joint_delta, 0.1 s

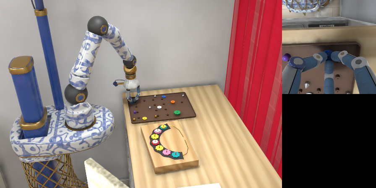R joints -27 22 13 127 -9 32 -13, 344 222 876, 1 1 -100, 52 85 1, 9, tips 0 -13 147, 12 6 147, -10 6 147. Torso joints 521. Base. Camera 245 -1366 1871, 8 85 -52, 99 -12 -4

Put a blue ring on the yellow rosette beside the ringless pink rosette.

R538466506513514520456491t500508496i489494494m510494494 B500500500
